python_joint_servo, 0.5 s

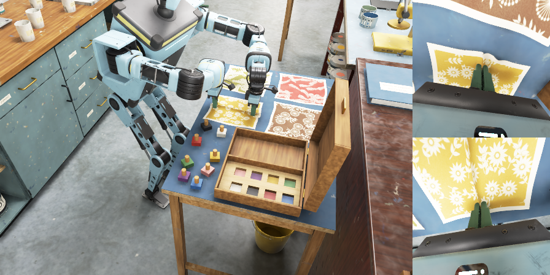R joints 118 4 -108 109 -96 73 -88, 344 45 14, 0 0 -100, 26 -97 0, 2. L joints 107 23 -92 87 -100 84 -100, 530 87 14, 0 0 -100, 25 -97 0, 2. Torso joints 393. Base. Camera 991 -1101 996, -38 63 -67, 85 52 0
right.servo_j([2.055, 0.064, -1.883, 1.910, -1.682, 1.275, -1.543])
right.gripper.move(0.002)
left.servo_j([1.863, 0.394, -1.602, 1.527, -1.745, 1.462, -1.740])
left.gripper.move(0.002)
torso.move(0.393)
base.move(0.000, 0.000, 0.000)

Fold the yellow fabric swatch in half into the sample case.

right.servo_j([2.100, 0.077, -1.832, 1.935, -1.628, 1.314, -1.545])
right.gripper.move(0.003)
left.servo_j([1.904, 0.403, -1.575, 1.552, -1.706, 1.508, -1.731])
left.gripper.move(0.004)
